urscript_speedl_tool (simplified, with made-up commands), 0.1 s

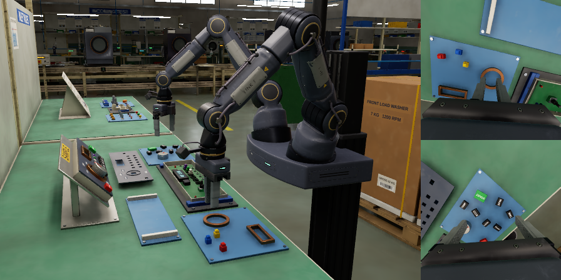R -196 382 1674, 0 100 0, 44 1 90, 110. L 7 409 965, 0 100 0, -45 0 89, 23. Base. Camera 1302, 0 24 97, 100 -1 0

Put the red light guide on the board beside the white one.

right: speedl(in_tool([0.000, 0.000, 0.000, 0.00, 0.00, 0.00]), a=5)
right: rq_move(1)
left: speedl(in_tool([0.077, -0.278, 0.016, 0.01, 0.01, -0.13]), a=5)
left: rq_move(202)
set_base([0.000, 0.000, 0.00])
